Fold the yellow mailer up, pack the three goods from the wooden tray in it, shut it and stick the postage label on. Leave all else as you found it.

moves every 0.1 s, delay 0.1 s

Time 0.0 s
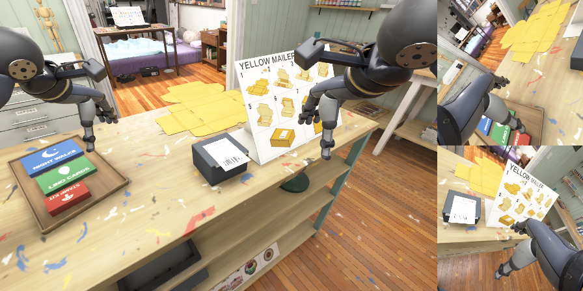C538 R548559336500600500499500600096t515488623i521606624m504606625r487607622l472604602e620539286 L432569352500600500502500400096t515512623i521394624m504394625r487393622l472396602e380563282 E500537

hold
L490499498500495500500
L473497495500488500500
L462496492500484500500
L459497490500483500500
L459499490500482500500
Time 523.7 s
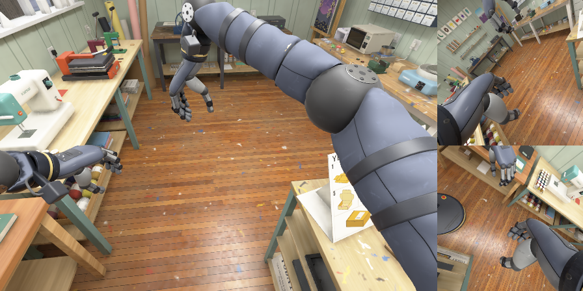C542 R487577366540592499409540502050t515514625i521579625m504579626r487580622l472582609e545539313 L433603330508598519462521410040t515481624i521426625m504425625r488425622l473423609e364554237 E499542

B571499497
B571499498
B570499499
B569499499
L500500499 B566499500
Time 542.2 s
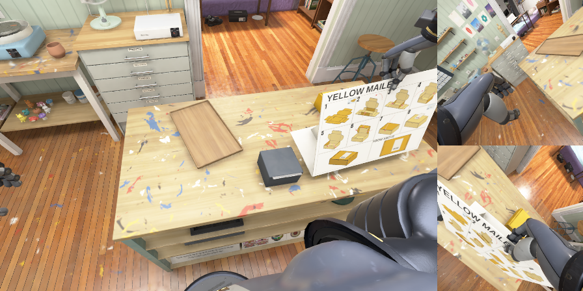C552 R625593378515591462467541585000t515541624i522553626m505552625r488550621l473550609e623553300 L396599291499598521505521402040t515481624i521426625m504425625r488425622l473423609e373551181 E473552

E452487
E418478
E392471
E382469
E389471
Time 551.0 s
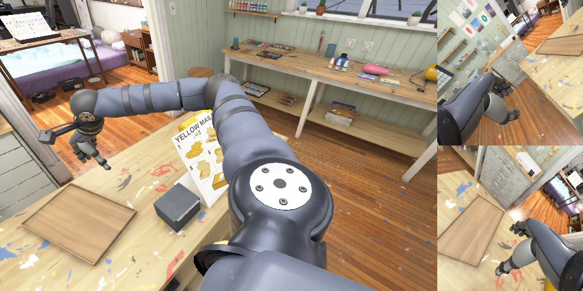C541 R405616358512599494411513543093t515493625i521601625m504601626r487601622l473599605e501561364 L383603205486598515568521429040t515481624i521426625m504425625r488425622l473423609e438555107 E432541

R468532475502499503500
R469533475502499504500t500498499i500502499m500503500r500502500l500502499
R471536475502499504500t500498500
R472537476501499503500m500502500
R471536477501500503500i500503499
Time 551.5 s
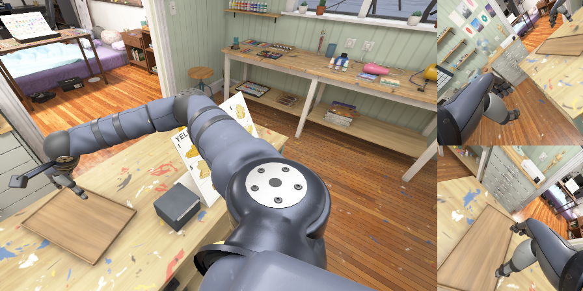C541 R387633344505600498410506542096t515490623i521601626m504604625r487604622l472602603e483568358 L383602205486598515568521429040t515481624i521426625m504425625r488425622l473423609e438554107 E432541

R472536478502500503500t500498499i500505498m500502500r501502500l500502499
R475537480502499503500t500498500e474519478
R482537484501499503500r500502500e479519480
R489536490e486519483
R495536495e490520485
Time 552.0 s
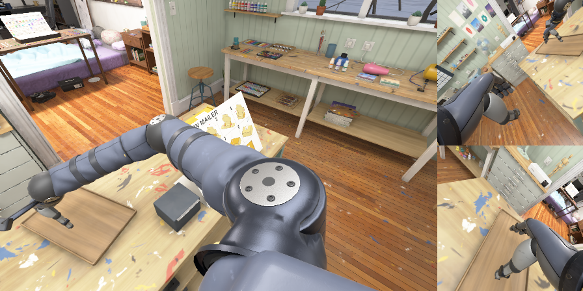C541 R374653332501600500409501541096t515488623i521601626m504606625r488606622l472604602e469579347 L383603205486598515568521429040t515481624i521426625m504425625r488425622l473423609e438555107 E432541

R498536498e495518487
R500528499
R500513500
hold
hold
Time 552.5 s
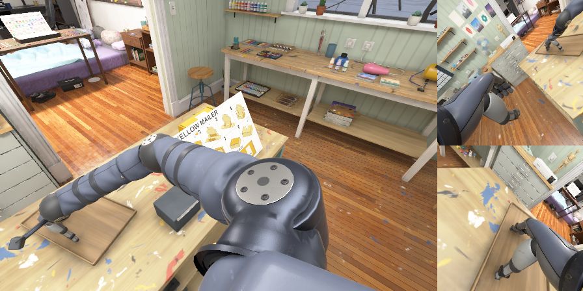C541 R372668331500600500409501541096t515488623i521601626m504606625r487607622l472605602e466587340 L383603205486598515568521429040t515481624i521426625m504425625r488425622l473423609e438555107 E432541

hold
R498501493
R494502486
R492502480
R491501478
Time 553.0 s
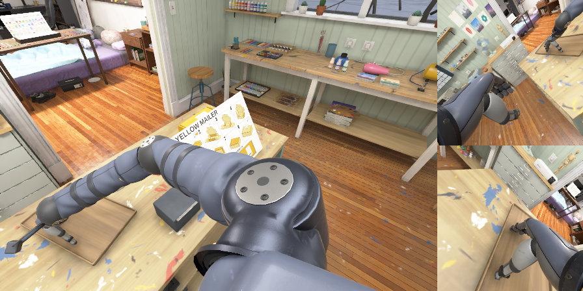C541 R371669328500600500409500541096t515488623i521601626m504606625r487607622l472605602e464588339 L383603205486598515568521429040t515481624i521426625m504425625r488425622l473423609e438555106 E432541

R491500477
R491500477500500500500i501505498
R491500477t501500500i501506498
R491500477i501507498m500499501
R490500477i501507498e487500484
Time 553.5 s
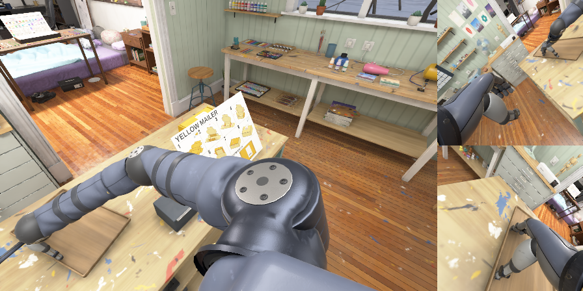C541 R366669316500600500409500541096t514488623i521602625m504607625r487607622l472605602e459590332 L383603205486598515568521429040t515481624i521426625m504425625r488425622l473423609e438555107 E432541

R490500477t501500500i501505498e487499484
R491501477t502500500m500498500e488501483
R491501477t501500500
R491501477i501502499
R491500477i501502499
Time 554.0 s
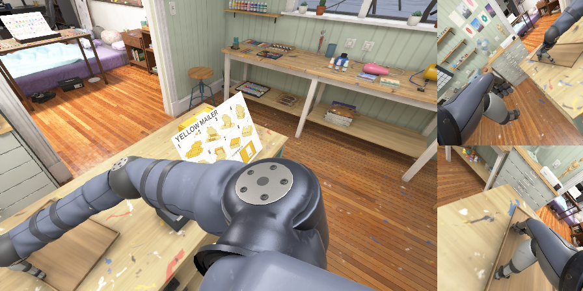C541 R362669305500600500409500541096t515488623i521607624m504606625r487607622l472605602e453591323 L383602205486598515568521429040t515481624i521426625m504425625r488425622l473423609e438554107 E432541

R491500477i501502499
R491500478i501502499
R494500486t501501500
hold
hold
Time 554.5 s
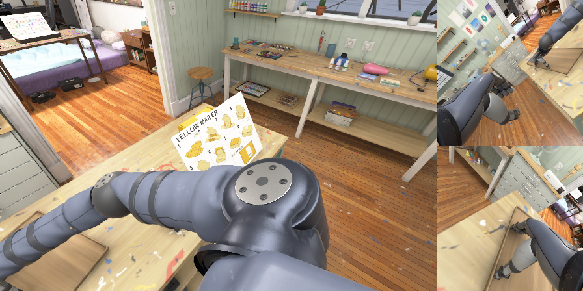C541 R357669293500600500409500541096t515488623i521604625m504605625r487607622l472605602e449592314 L383603205486598515568521429040t515481624i521426625m504425625r488425622l473423609e438555107 E432541

hold
Rt500499500i500505498m500501500
hold
R500501500
Ri500502499
